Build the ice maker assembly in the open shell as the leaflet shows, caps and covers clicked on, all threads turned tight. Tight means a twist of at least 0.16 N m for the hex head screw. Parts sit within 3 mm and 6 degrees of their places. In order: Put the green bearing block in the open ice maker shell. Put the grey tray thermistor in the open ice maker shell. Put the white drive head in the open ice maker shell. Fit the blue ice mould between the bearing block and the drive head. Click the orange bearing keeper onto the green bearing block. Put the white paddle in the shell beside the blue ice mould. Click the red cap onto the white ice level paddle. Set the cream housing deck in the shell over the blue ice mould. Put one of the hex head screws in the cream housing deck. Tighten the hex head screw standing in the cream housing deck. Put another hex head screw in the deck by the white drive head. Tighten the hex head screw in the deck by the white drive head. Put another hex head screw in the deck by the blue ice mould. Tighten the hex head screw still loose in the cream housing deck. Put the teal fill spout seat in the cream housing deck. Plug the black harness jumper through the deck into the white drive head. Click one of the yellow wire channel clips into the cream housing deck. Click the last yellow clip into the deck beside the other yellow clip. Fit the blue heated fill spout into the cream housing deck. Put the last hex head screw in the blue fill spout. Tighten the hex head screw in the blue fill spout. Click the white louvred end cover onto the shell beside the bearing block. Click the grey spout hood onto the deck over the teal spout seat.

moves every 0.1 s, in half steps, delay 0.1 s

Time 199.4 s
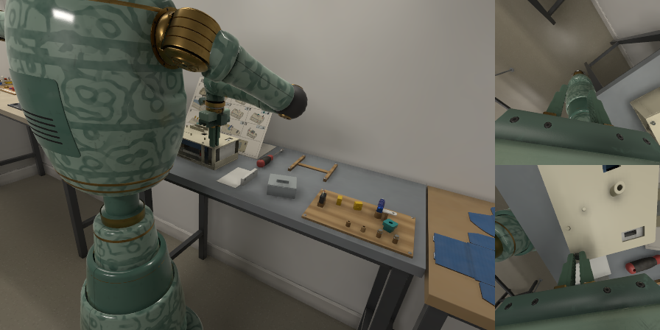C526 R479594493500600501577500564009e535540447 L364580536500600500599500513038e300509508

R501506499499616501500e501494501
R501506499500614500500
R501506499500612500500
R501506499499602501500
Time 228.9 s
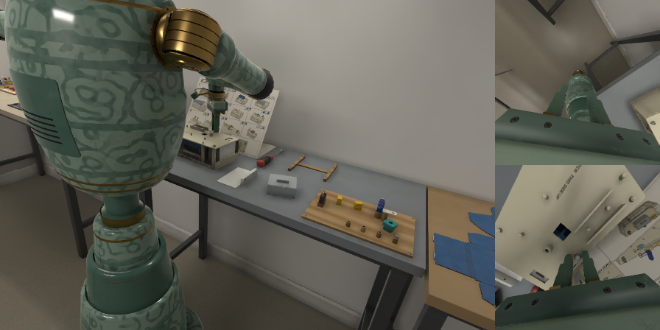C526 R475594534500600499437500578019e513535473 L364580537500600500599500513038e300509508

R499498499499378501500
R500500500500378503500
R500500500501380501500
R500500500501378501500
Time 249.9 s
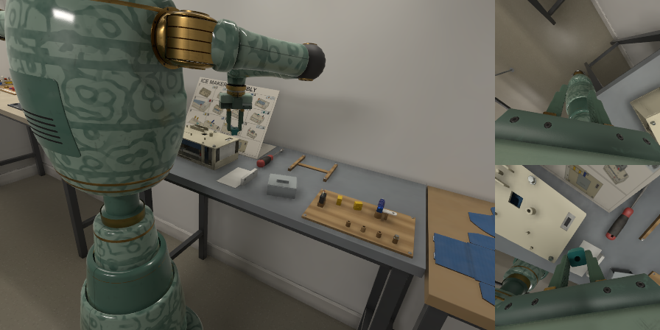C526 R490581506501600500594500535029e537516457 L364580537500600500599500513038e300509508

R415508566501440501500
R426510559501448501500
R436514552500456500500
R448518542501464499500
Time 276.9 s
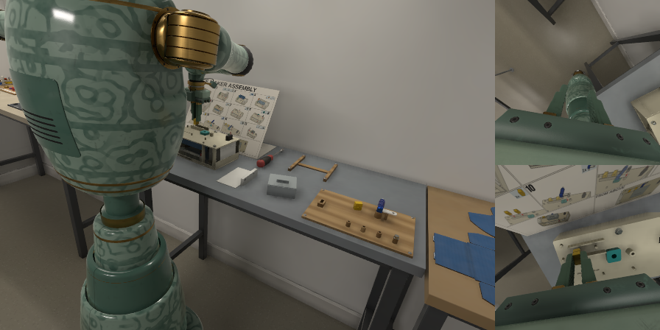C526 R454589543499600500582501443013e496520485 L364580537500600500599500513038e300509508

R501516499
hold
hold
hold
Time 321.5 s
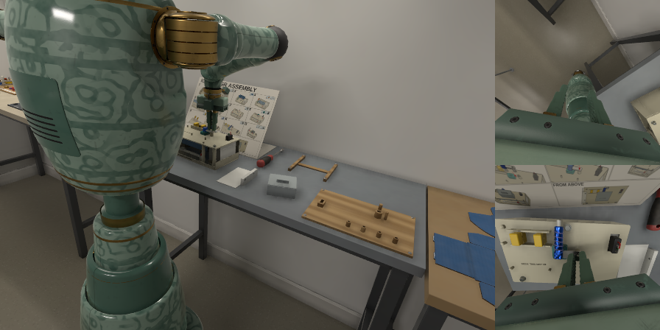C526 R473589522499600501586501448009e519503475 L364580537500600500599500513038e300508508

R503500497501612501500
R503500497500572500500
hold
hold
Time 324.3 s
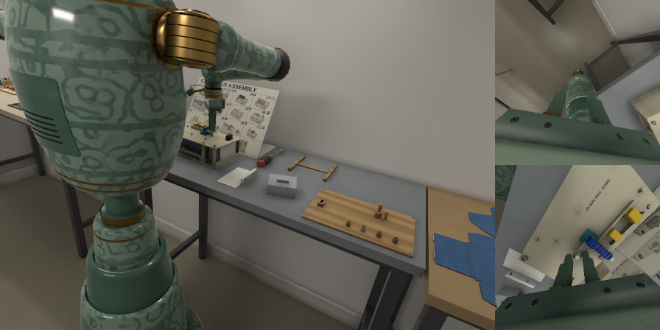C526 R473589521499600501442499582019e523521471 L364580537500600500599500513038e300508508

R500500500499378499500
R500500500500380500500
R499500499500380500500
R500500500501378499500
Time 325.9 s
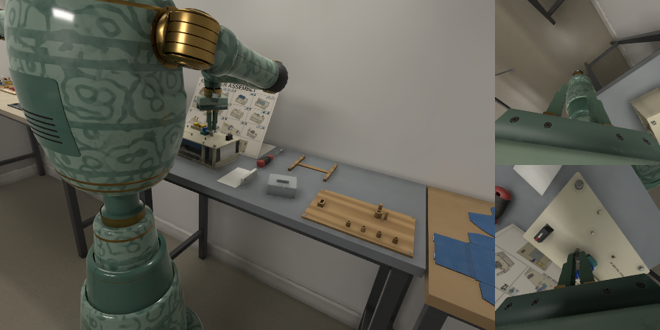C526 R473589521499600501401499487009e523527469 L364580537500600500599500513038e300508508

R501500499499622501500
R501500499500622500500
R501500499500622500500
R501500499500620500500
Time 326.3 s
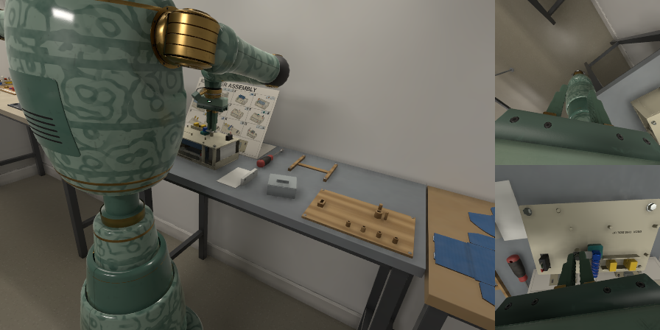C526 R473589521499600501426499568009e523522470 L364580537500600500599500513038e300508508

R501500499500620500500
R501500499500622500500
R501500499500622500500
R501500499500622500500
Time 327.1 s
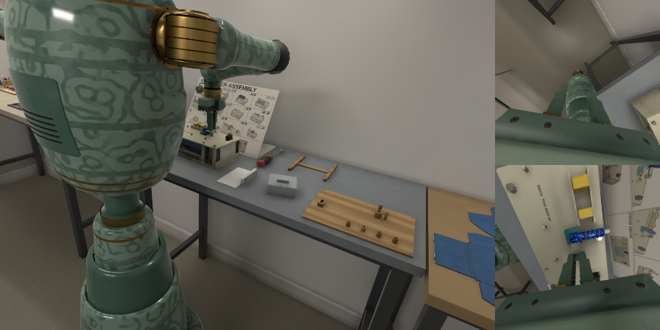C526 R473589521500600501579500561009e522513473 L364580537500600500599500513038e300508508

R503500497500622500500
R503500497499622501500
R503500497500620500500
R503500497500620500500
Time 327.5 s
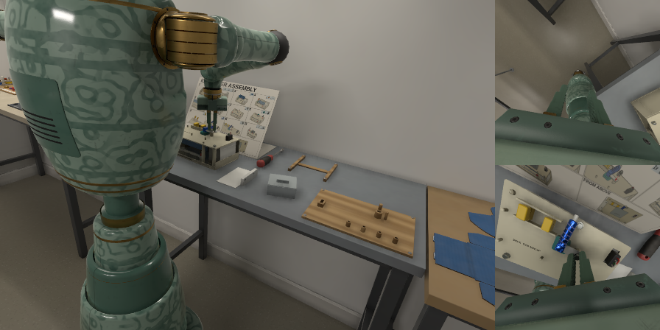C526 R473589521499600501598501479009e521506475 L364580537500600500599500513038e300509508

R504500498500622500500
R504498498500622500500
R504498498500614500500
R504498498500572500500
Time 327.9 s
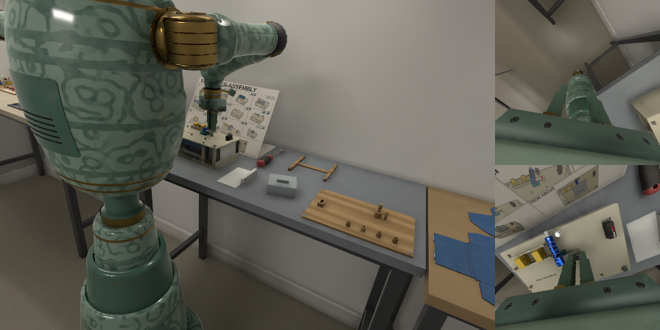C526 R473589521499600500548501412009e518501476 L364580537500600500599500513038e300509508

R504498498500528500500
hold
hold
R501498499501498499510
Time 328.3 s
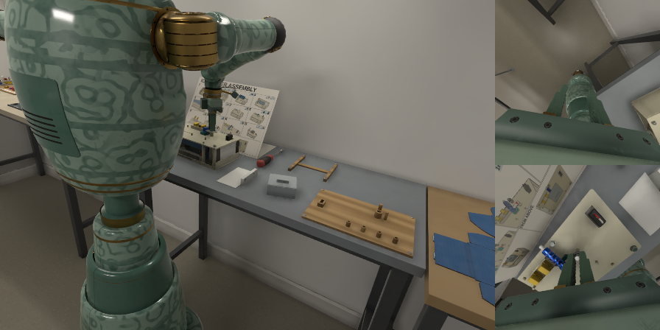C526 R473589521499600500536501407009e518500476 L364580537500600500599500513038e300509508

hold
hold
hold
R500500500500492500500
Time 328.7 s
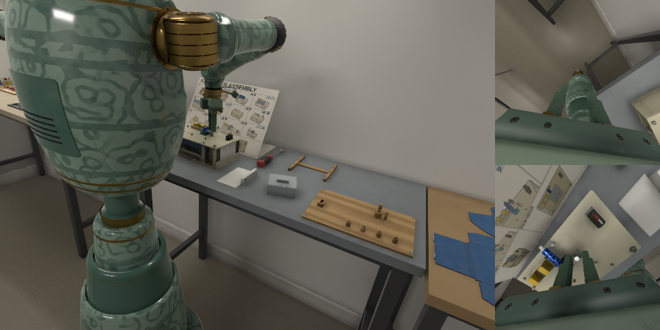C526 R473589521499600501537501407019e518500476 L364580536500600500599500513038e300509508

R500500500500452500500
R500500500499408499500
R500500500499384499500
R499500499500378500500
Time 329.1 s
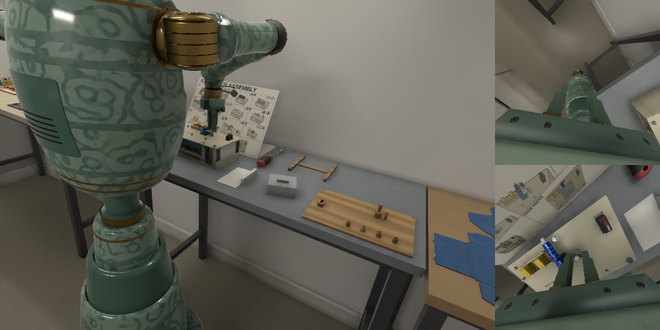C526 R473589521500600501572501431019e520504475 L364580536500600500599500513038e300509508

R499498499500378500500
R499498499500378500500
R500500500500378500500
R500500500500380500500
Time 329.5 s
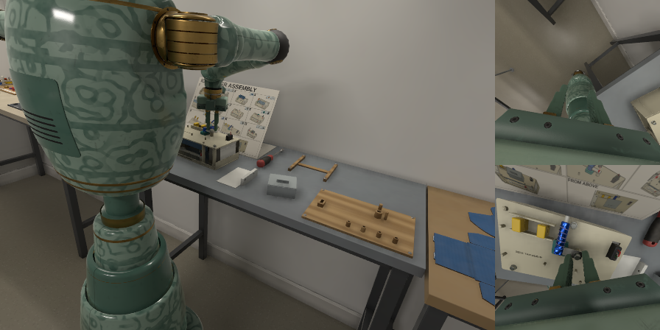C526 R473589521499600501599501512019e522510474 L364580537500600500599500513038e300509508

R500500500501380499500
R500500497501378499500
R500500497499378499500
R500500500499380499500
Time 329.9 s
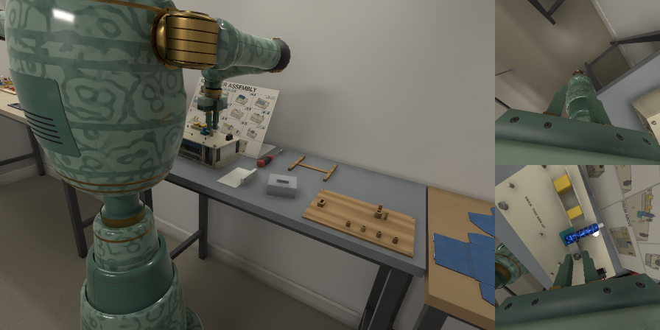C526 R473589521499600501555500584019e523515472 L364580537500600500599500513038e300509508

R499500501501380499500
R499500499501378499500
R499498499500378500500
R499500499500378500500
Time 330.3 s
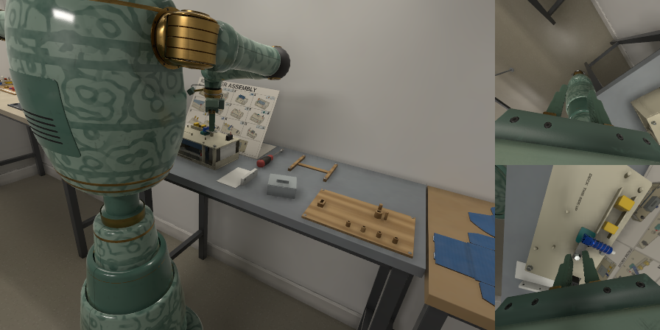C526 R473589521499600500461499592019e523520471 L364580536500600500599500513038e300509508

R500500500500378500500
R501500499501380499500
R500498500501380499500
R499500499500378500500
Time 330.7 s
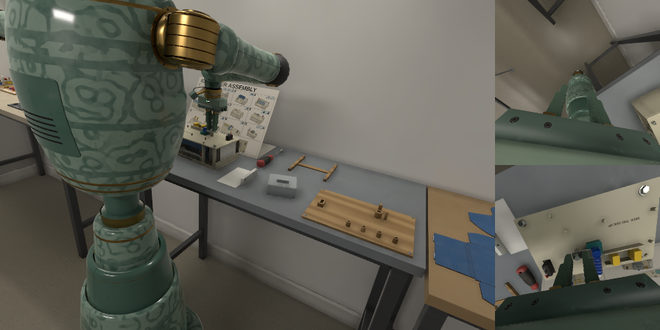C526 R473589521499600501408499540019e523525470 L364580537500600500599500513038e300509508

R500500500499378499500
R500500500500378500500
R499498499500380500500
R500498497500388500481
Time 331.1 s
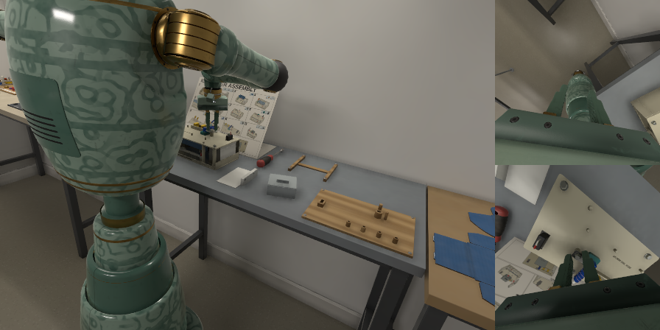C526 R473589521499600500411499455019e522529469 L364580537500600500599500513038e300509508

R500500500501426499500
hold
R499500499500496500500
R499500499499508501500
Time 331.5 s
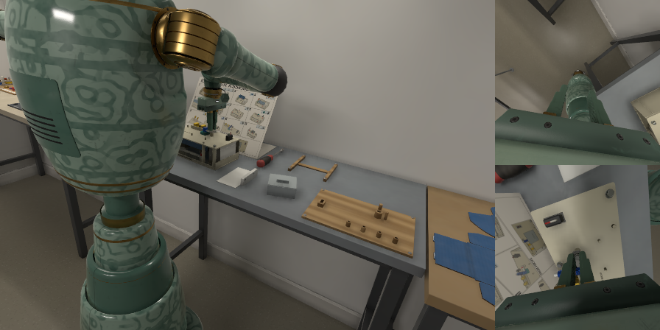C526 R473589521500600501438501422009e522531468 L364580536500600500599500513038e300509508

R499502499500550500500
R499502499500594500500
R500502500501616501500
R500502500500620503500
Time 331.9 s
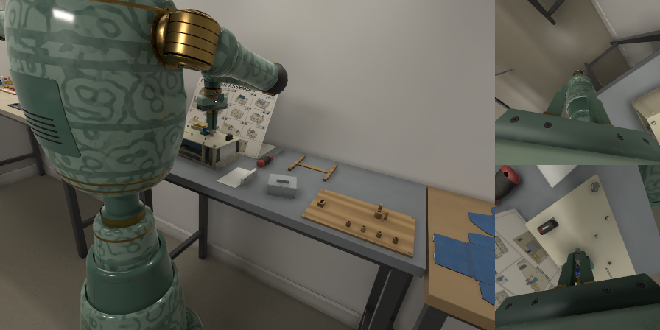C526 R473589521500600501406500465009e523528469 L364580536500600500599500513038e300509508

R500502500500622500500
R500502500500624500500
R500502500500622500500
R500502500501622501500
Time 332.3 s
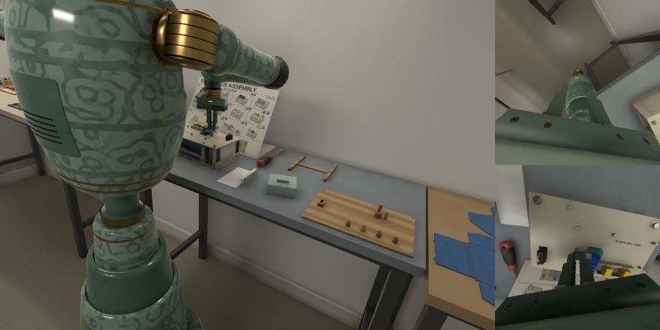C526 R473589521499600501408499540009e523523470 L364580536500600500599500513038e300509508

R500502500500622500500
R501502499500622500500
R501502499500622500500
R501502499501622501500
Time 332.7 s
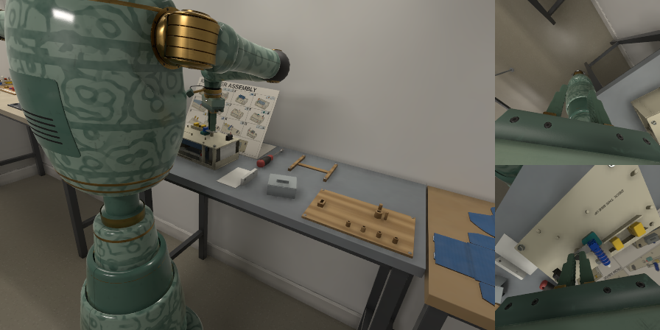C526 R473589521500600501482499598009e523519471 L364580536500600500599500513038e300509508

R501502499501622501500
R501502499500622500500
R501502499499622501500
R501502499499620501500
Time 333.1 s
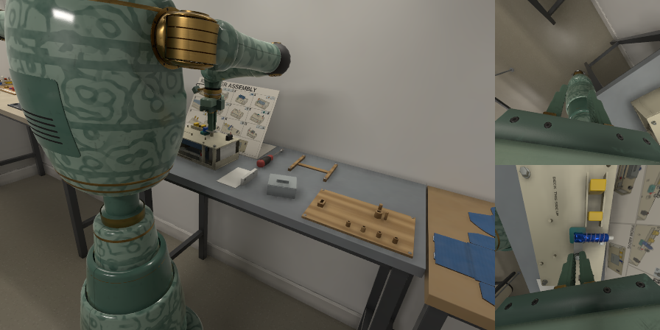C526 R473589521499600501564500576009e523514473 L364580537500600500599500513038e300509508

R501502499500620500500e492470509
R501502499500622500500
R501502499500622500500
R501502499500622500500
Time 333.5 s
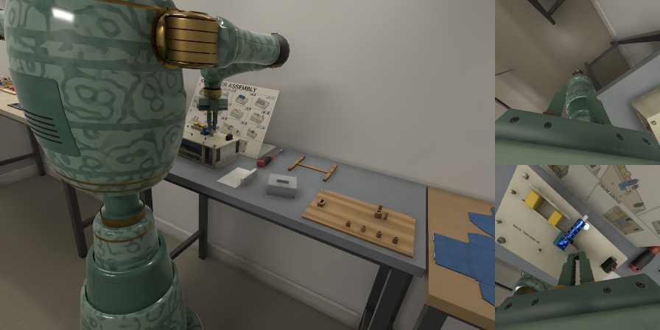C526 R473589521499600501599500511009e521508474 L364580536500600500599500513038e300508508

R503502500500620500500
R503502500501620501500
R503502500501622501500
R503500500500614500500
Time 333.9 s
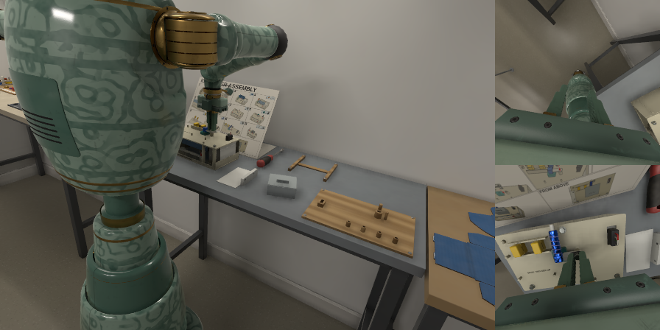C526 R473589521499600501572501431009e519503475 L364580536500600500599500513038e300508508

R503500500500572500500
R503500500501528499500
hold
hold
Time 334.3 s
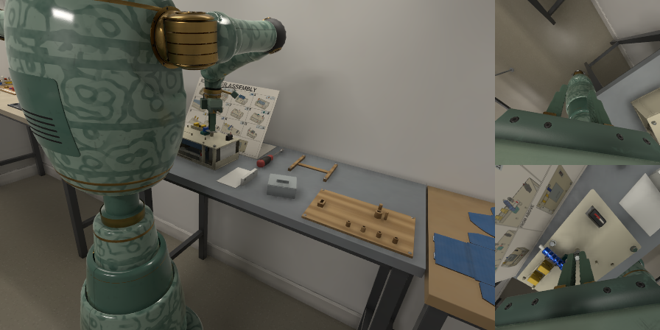C526 R473589521499600501536501407009e518500476 L364580536500600500599500513038e300508508

R503500500500498500510
hold
hold
hold
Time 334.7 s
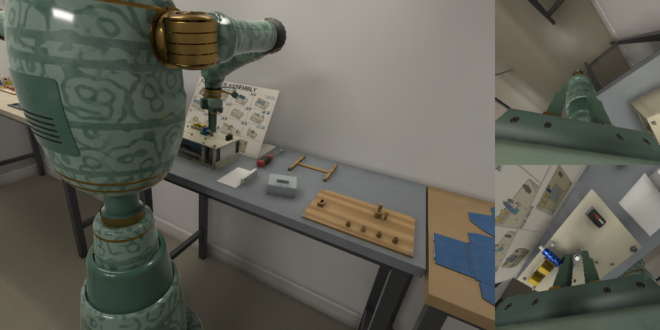C526 R473589521499600501536501407019e518501476 L364580537500600500599500513038e300508508

R499500499500492500500
R499500499500452500500
R500500500500408500500
R501500499500384500500
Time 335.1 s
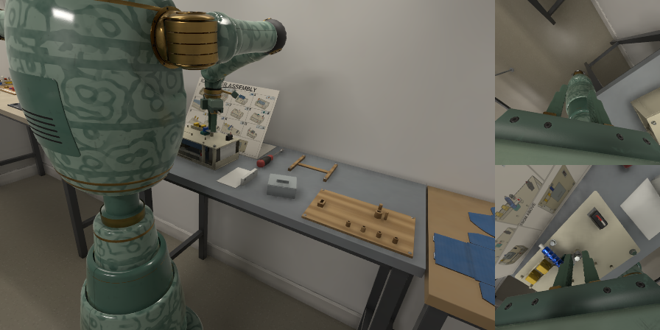C526 R473589521499600501556501417019e519503475 L364580537500600500599500513038e300508508

R501498499501378499500
R499498499501378499500
R499500499499378499500
R500500500499380499500
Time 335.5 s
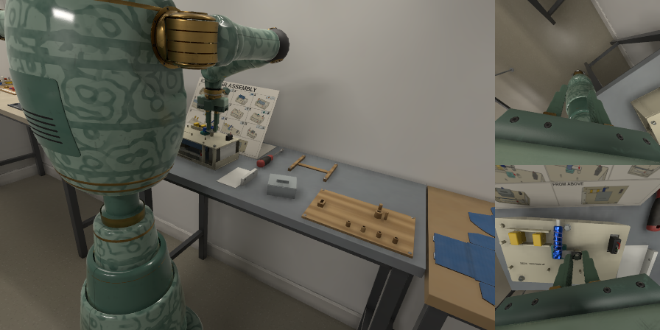C526 R473589521499600501599501490019e522509474 L364580536500600500599500513038e300508508

R500500500500380500500
R499500499500378500500
R499500499501378499500
R500500500501378499500
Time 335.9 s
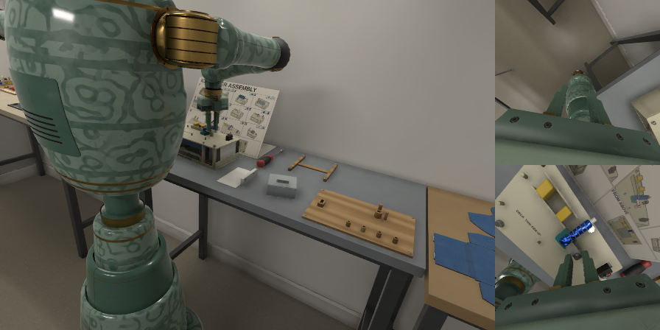C526 R473589521499600500572500570019e523514472 L364580537500600500599500513038e300508508

R500500500500380500500
R500498500499380499500
R499500499501378499500
R499500499501378499500
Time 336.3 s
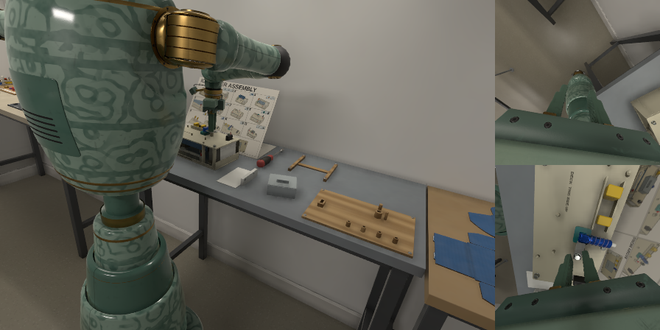C526 R473589521499600501482499598019e523519471 L364580537500600500599500513038e300508508

R499500499500378500500
R500500500500380500500
R500500500500378500500
R500500500501378499500
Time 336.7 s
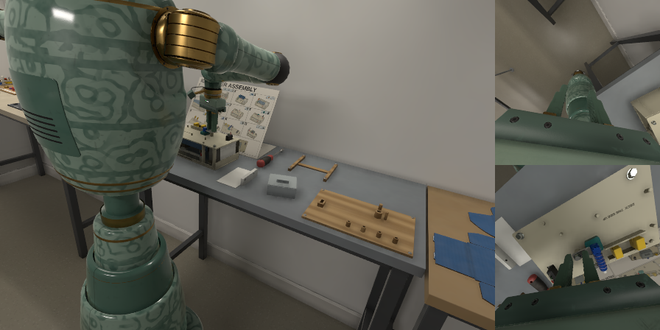C526 R473589521499600501419499559019e523524470 L364580537500600500599500513038e300508508

R500498500501380499500
R500500497500380500500
R499498499500378500500
R500500500500378500500
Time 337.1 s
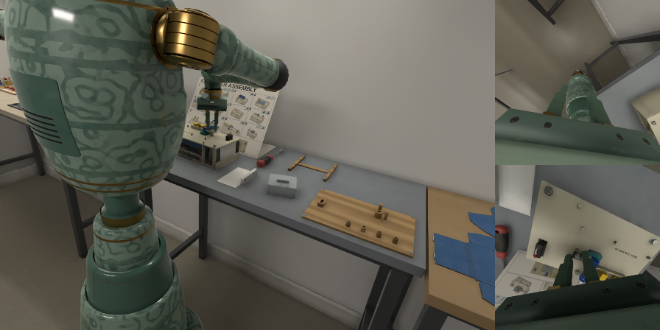C526 R473589521499600500403499476019e523528469 L364580537500600500599500513038e300508508

R500500500501388499481
R500500500501428499500
R499498499500470500500
hold
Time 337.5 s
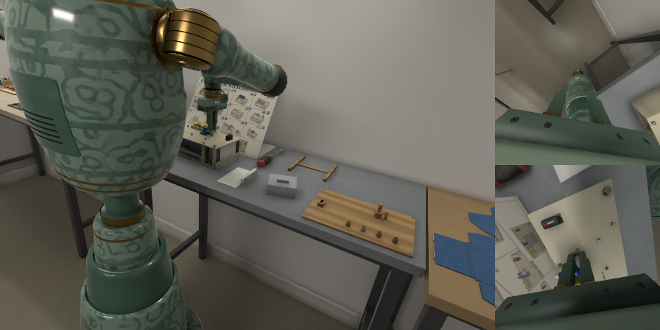C526 R473589521499600501437500422009e522531468 L364580537500600500599500513038e300508508

R499498499500508500500
R500498500500550500500
R500498500500594500500
R500498500500616500500
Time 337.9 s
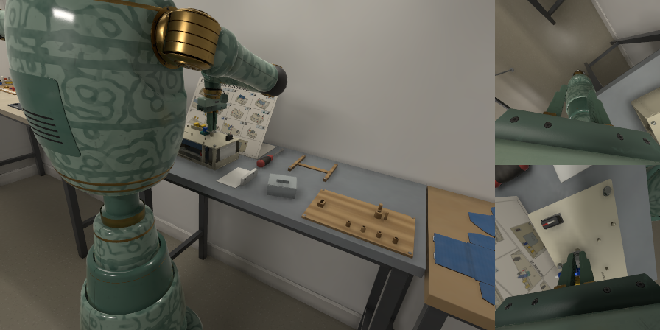C526 R473589521499600501422500438009e522529469 L364580537500600500599500513038e300508508

R501498499500620500500
R500498497500622500500
R500498497500622500500
R499500499500622500500
